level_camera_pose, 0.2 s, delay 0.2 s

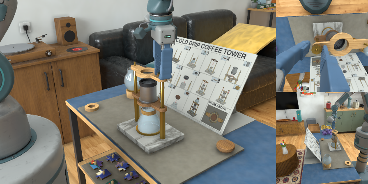R 57 284 824, -1 100 8, -24 -8 97, 35. Base. Camera 542, -2 39 92, 100 4 0
R514571456499600508476492597035 B500500500

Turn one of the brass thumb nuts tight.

R512571454492600503406492534035
